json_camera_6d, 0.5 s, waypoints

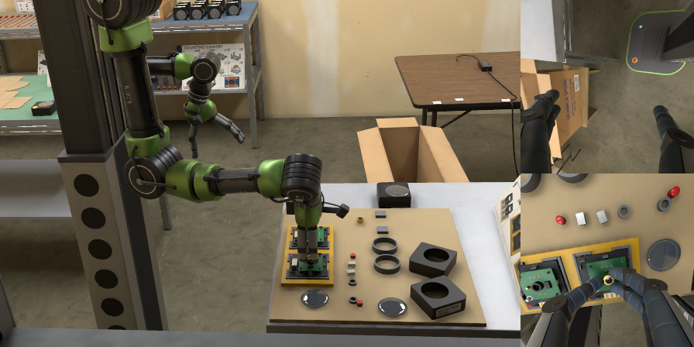R 109 174 1358, 7 89 45, -17 45 -87, 7, tips 0 -13 145, 12 11 146, -12 11 146. L -124 -81 1803, 39 84 38, -91 31 27, 126, tips 0 75 145, 12 -74 147, -12 -74 147. Base. Camera 1762, -6 -89 -45
{"right": {"position": [0.109, 0.174, 1.358], "rotation": [0.982, 0.012, -0.188, -0.173, 0.453, -0.875], "gripper": 0.007, "thumb": [0.000, -0.013, 0.145], "index": [0.012, 0.011, 0.146], "middle": [-0.012, 0.011, 0.146]}, "left": {"position": [-0.124, -0.081, 1.803], "rotation": [-0.114, 0.452, -0.885, -0.912, 0.306, 0.273], "gripper": 0.126, "thumb": [0.000, 0.075, 0.145], "index": [0.012, -0.074, 0.147], "middle": [-0.012, -0.074, 0.147]}, "base": [0.000, 0.000, 0.000]}

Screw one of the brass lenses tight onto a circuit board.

{"right": {"position": [0.110, 0.174, 1.358], "rotation": [0.557, 0.341, -0.758, -0.828, 0.300, -0.473], "gripper": 0.000, "thumb": [0.000, -0.010, 0.143], "index": [0.012, 0.007, 0.145], "middle": [-0.012, 0.007, 0.145]}, "left": {"position": [-0.124, -0.081, 1.803], "rotation": [-0.114, 0.452, -0.885, -0.912, 0.307, 0.274], "gripper": 0.126, "thumb": [0.000, 0.075, 0.145], "index": [0.012, -0.074, 0.147], "middle": [-0.012, -0.074, 0.147]}, "base": [0.000, 0.000, 0.000]}
